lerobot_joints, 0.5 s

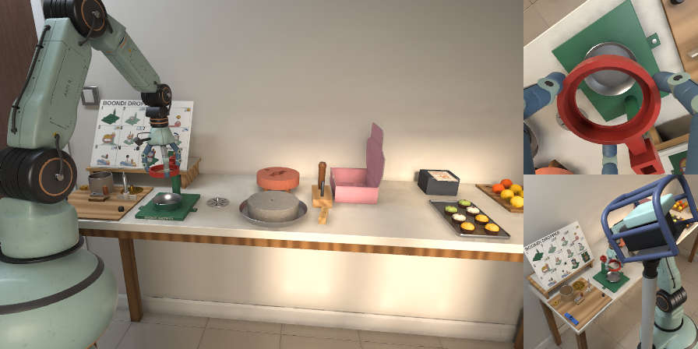R joints 2 16 109 0 47 -42, 439 -16 156, 0 -1 -100, 77 64 0, 96, tips 0 -58 147, 49 26 147, -48 26 147. Torso joints 281. Base. Camera -555 -659 525, 91 26 -33, 28 -96 0
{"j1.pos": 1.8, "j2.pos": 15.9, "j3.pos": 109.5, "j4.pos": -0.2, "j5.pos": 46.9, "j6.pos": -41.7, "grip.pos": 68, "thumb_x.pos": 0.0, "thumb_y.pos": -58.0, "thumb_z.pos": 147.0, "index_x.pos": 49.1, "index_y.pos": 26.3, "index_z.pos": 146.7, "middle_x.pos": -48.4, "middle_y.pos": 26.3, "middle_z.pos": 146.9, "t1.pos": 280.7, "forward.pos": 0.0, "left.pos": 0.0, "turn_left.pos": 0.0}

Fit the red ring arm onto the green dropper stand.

{"j1.pos": 1.8, "j2.pos": 17.2, "j3.pos": 110.0, "j4.pos": -0.2, "j5.pos": 45.2, "j6.pos": -41.2, "grip.pos": 57, "thumb_x.pos": 0.0, "thumb_y.pos": -27.5, "thumb_z.pos": 143.1, "index_x.pos": 11.9, "index_y.pos": 1.7, "index_z.pos": 136.7, "middle_x.pos": -12.1, "middle_y.pos": 2.7, "middle_z.pos": 136.9, "t1.pos": 280.7, "forward.pos": 0.0, "left.pos": 0.1, "turn_left.pos": 0.0}
